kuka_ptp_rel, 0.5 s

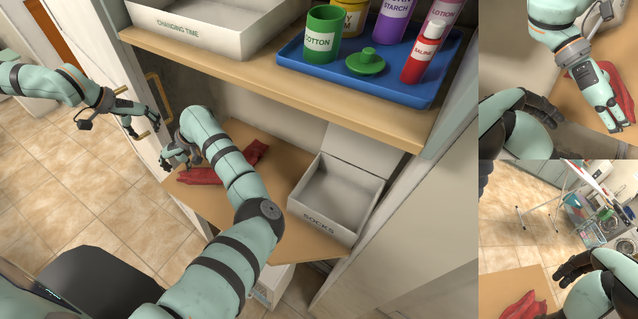R joints 64 19 -53 75 114 -88 -29, 450 57 923, 0 0 -100, -35 94 0, 46, tips 12 10 104, 18 69 105, 3 68 105. L joints 85 72 -81 120 86 -54 50, 464 139 1034, 0 0 -100, -76 65 0, 42, tips 12 -12 105, 17 -67 105, 3 -67 105. Torso joints 293. Base. Camera 153 -346 1511, 53 33 -78, 44 -89 -9

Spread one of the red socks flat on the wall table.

R: PTP_REL {A1 -2.69, A2 -1.78, A3 -0.28, A4 -3.72, A5 -2.51, A6 1.86, A7 -4.74}
R: GRIP(45.0)
R: SET_thumb({thumb_x -0.1, thumb_y 1.5, thumb_z 0.0})
R: SET_index({index_x 0.0, index_y -1.6, index_z 0.0})
R: SET_middle({middle_x 0.0, middle_y -1.6, middle_z 0.0})
